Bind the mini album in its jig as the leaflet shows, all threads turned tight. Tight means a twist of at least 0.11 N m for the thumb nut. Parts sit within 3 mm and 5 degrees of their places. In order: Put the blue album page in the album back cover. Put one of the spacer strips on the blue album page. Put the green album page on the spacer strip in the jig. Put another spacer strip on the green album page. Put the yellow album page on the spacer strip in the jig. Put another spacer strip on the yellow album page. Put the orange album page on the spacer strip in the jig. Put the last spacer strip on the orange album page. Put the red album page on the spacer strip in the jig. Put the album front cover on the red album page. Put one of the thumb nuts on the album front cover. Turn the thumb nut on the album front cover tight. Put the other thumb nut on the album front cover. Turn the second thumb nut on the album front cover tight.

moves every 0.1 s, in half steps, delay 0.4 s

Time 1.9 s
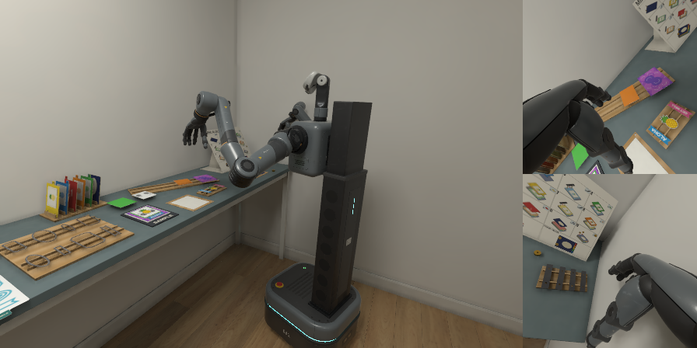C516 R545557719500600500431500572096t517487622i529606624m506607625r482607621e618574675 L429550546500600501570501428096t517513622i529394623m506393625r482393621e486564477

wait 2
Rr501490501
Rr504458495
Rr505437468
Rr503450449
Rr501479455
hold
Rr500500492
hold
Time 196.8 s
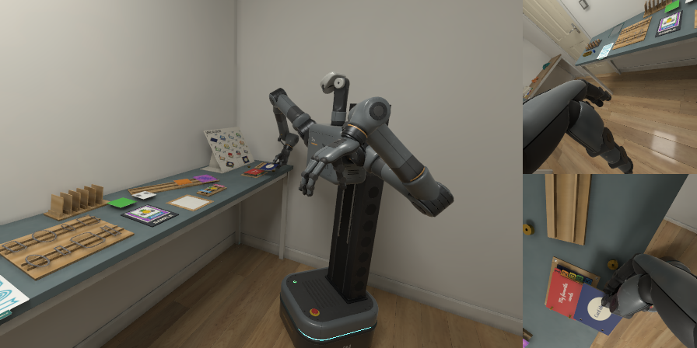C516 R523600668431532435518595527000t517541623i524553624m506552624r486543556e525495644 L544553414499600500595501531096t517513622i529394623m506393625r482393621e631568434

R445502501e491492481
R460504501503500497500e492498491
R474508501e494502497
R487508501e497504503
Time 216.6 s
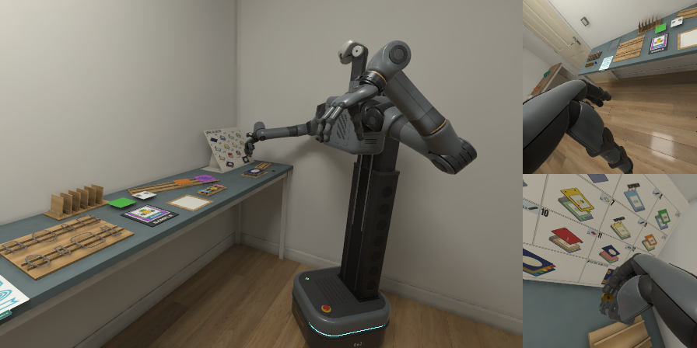C516 R481591702500600500447500585012t517532623i525560624m506560624r486543556e586539676 L554521422499600500597501525096t517513622i529394623m506393625r482393621e643535438

R497516446500488503500t503520493e505574449
R497516441503488503500m500490495e500578438
R497514435503488503500i499490496e497580426
R498512431501490501500t503519493e492576417
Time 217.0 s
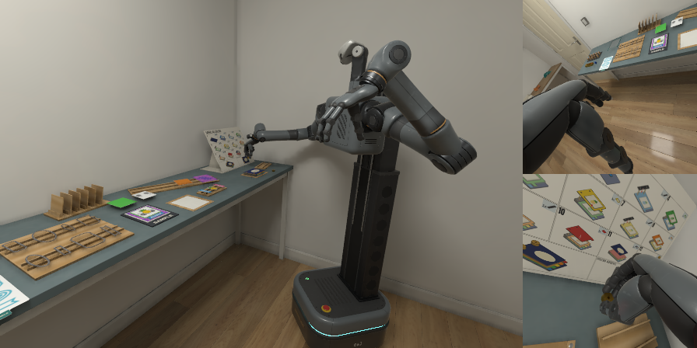C516 R481594695499600500442499581012t516532623i525560624m506560624r486543556e588552670 L554521422499600500597501525096t517513622i529394623m506393625r482393621e643535438

R500508426501490501500e490570408
R502504426500492500500e487562402
R505500429500494500500t503522492i499489496m500489495e485552401
R507498433501494499500t504524491i499488496e485540404
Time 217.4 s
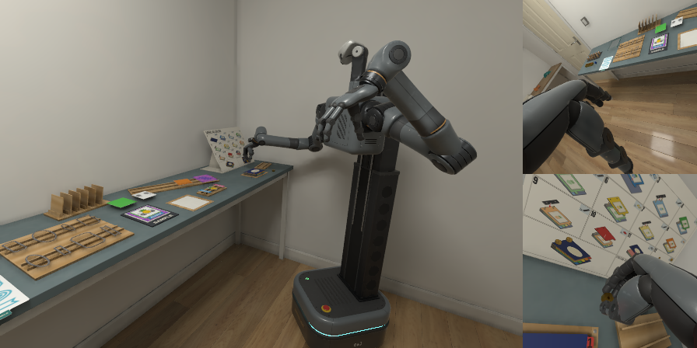C516 R481597684497600501436497577012t516532623i525560624m506560624r486543556e588564659 L554521422499600500597501525096t517513622i529394623m506393625r482393621e642535438

R508498441500494497500e485530410
R510498448499496496500e487520419
R510498456499498496500t503523492e488514432
R508496466t503522492e491508446
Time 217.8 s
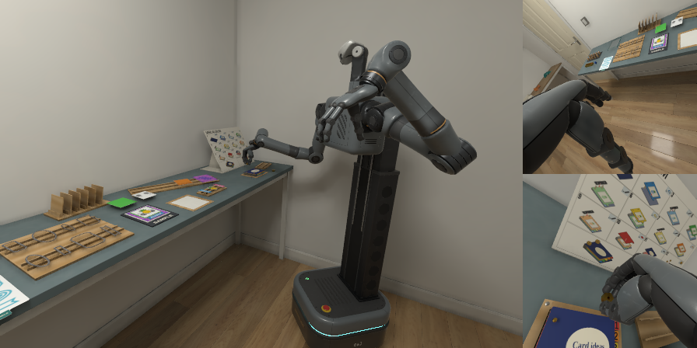C516 R481598667496600501431497572012t517532623i525560624m506559624r486543556e584580633 L554521422499600500597501525096t517513622i529394623m506393625r482393621e642535438

R507496476500498497500e494504463
R504498487t503520493i499489496m500490496e496502482
hold
hold
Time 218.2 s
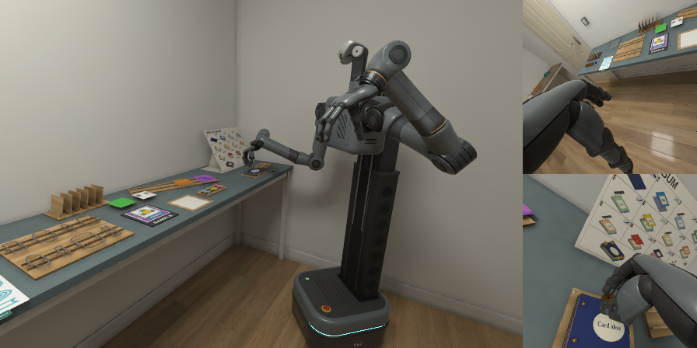C516 R484598656499600500429499571012t517532623i525560624m506560624r486543556e582583618 L554521422499600500597501525096t517513622i529394623m506393625r482393621e643535438

R493510496t502519493e503498514
R486522492499500499500e504496527
R484526490e502496527
R487524490e503498520
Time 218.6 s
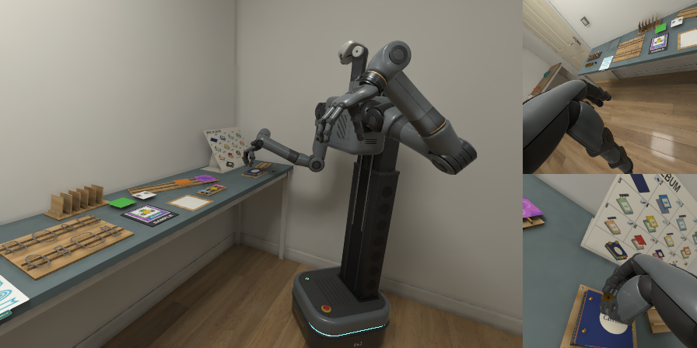C516 R484598654500600500429500570012t517532623i525560624m506560624r486543556e582584616 L554521422499600500597501525096t517513622i529394623m506393625r482393621e642535438

R491520494e506498517
R497514497e507498518
R500510500e507498518
R500506500e506496517
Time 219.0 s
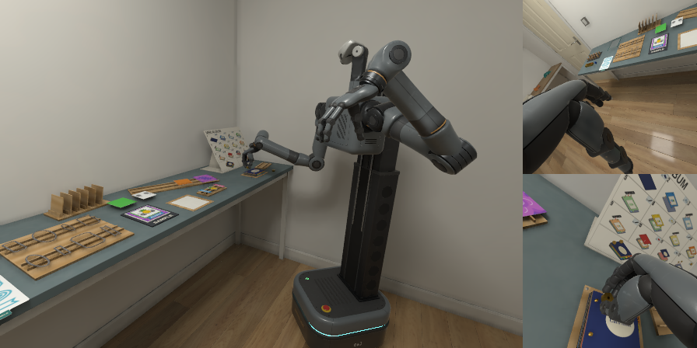C516 R482601652501600500429501570012t517532623i525560624m506560624r486543556e582583620 L554521422499600500597501525096t517513622i529394623m506393625r482393621e643535438

R500504500e504496518
R500506500e504496518
Re503498511
R500502500
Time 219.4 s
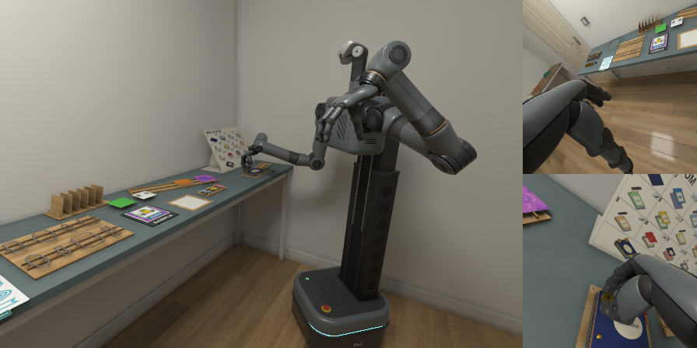C516 R481605652501600500429500570012t517532623i525560624m506560624r486543556e584582624 L554521422499600500597501525096t517513622i529394623m506393625r482393621e642535438

R500502500
R500504500500502500500
hold
hold
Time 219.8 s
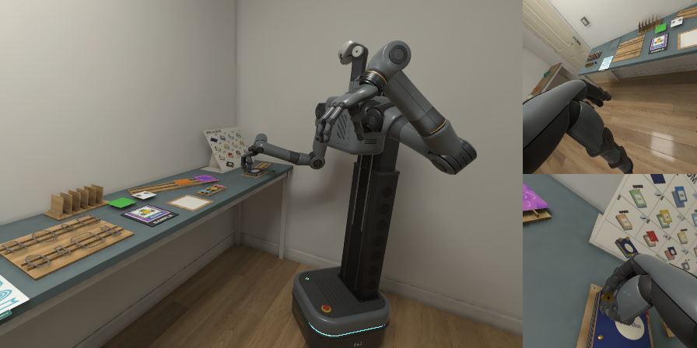C516 R481606651501600500429501570012t517532623i525560624m506560624r486543556e584582627 L554521422499600500597501525096t517513622i529394623m506393625r482393621e642535438

R500502500500518500500
R497504500499538499500e476500493
R497504500499556499500e462498493
R497502500500568500500e450498482
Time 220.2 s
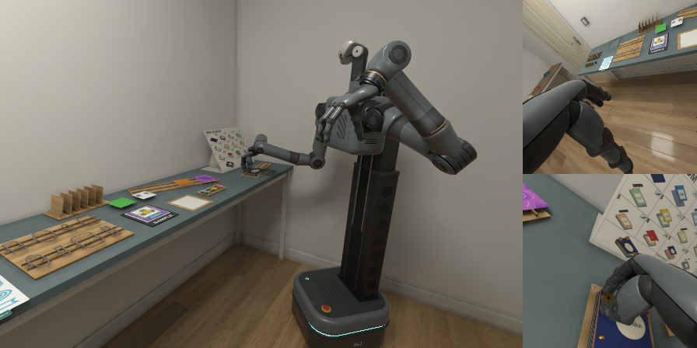C516 R481606651501600500429500571012t516531623i525560624m506560624r486543556e584582626 L554521422499600500597501525096t517513622i529394623m506393625r482393621e642535438

R497502500501562499500t504521493m500490495e452494489
R497502500500550497500e459492496
R500502500500528500500
R500502500500510500500
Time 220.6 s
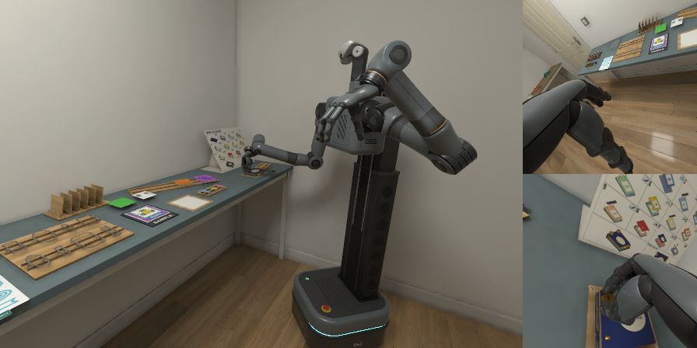C516 R481606652500600499454501589012t516531623i525559624m506559624r486543556e577582624 L555521422499600500597501525096t517513622i529394623m506393625r482393621e642535438

hold
hold
Rt503517495i499492497m500492497
R500500500500496500500t501506499i500497499m500497499
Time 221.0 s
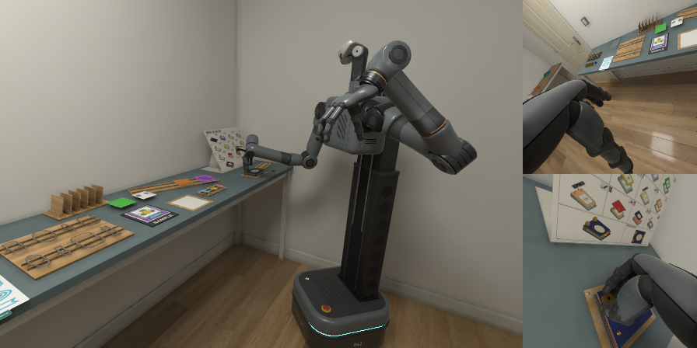C516 R480606651500600500483500598012t516531623i525559624m506559624r486543556e572581623 L554521422499600500597501525096t517513622i529394623m506393625r482393621e643535438

R500500500500474500500t500499500i500501500m500501500
R501500499500446500500t500499500i500501500m500501500
R503500497499420501500t500499500i500502500m500502500
R503500497499404501500t500498500i500502500m500502500e573486569
R503500500499396501500t500496500i500503500m500503500
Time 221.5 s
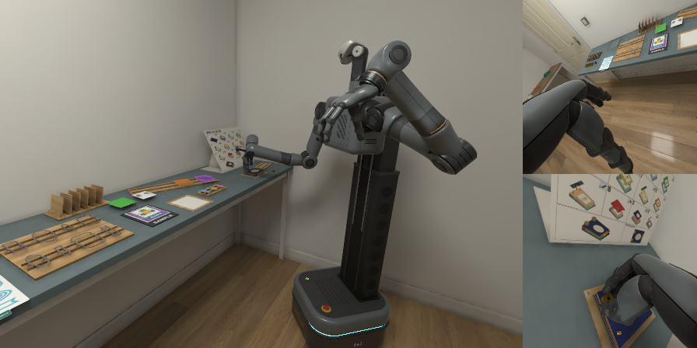C516 R480606652500600500482500598013t516530623i525560624m506559624r486543556e572581623 L554521422499600500597501525096t517513622i529394623m506393625r482393621e643535438

R503500500499392501500t500497500
R503498500499392501500t500499500i500502500
R503500500499394501500i500501500
R503500503497394503500i500500499
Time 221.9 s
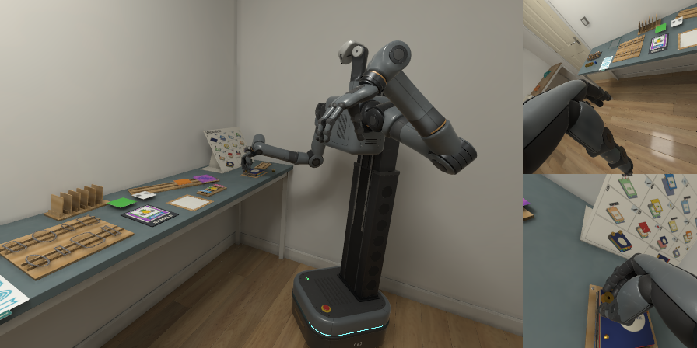C516 R481606651501600500427501568019t516528623i525563624m506563624r486543556e588578638 L554521422499600500597501525096t517513622i529394623m506393625r482393621e642535438

R501500504496394501500i500499500
R500500506497394500500e455438562
R500500506499394501500t499500499m500499499
R500498503499394501500
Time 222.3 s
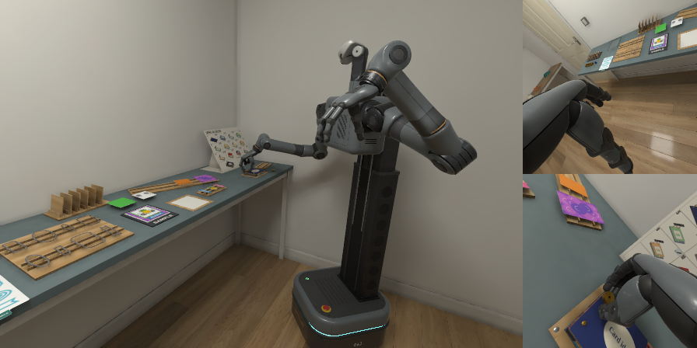C516 R481606651501600501400501504023t517526623i525565624m506565624r486543556e593570652 L554521422499600500597501525096t517513622i529394623m506393625r482393621e642535438

R499498504497396500500
R497498503497410500500
R499496501497430500500t500499501
R501496501500462500500
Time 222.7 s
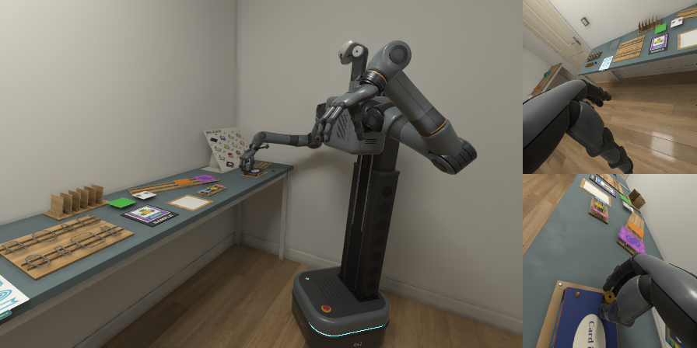C516 R481606652501600501434501425022t517527623i525565624m506565624r486543556e581555667 L554521422499600500597501525096t517513622i529394623m506393625r482393621e643535438

R501498501500488500500
Ri500501500m500502500r500499502
hold
Rt501502500i500498500m500502501r500498510
